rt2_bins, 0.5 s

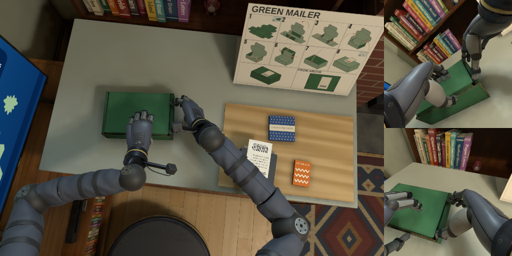R 618 -33 244, -5 58 -82, 100 3 -3, 83, tips 17 -3 125, 23 95 126, 4 96 125, -13 96 121, -28 97 106. L 567 38 259, 37 3 -93, -92 -8 -38, 50, tips 15 -15 124, 21 -79 126, 4 -79 125, -13 -80 122, -27 -81 109. Base. Camera 351 -127 1214, 24 3 -97, 11 -99 0

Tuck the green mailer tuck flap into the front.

0 128 128 128 128 128 128 35 125 129 128 127 129 127 128 128 128 128 128 128 128 128 128 134 129 127 128 128 128 123 128 128 128 128 128 128 128 128 128 128 128 128 128 128 128 128 128 128
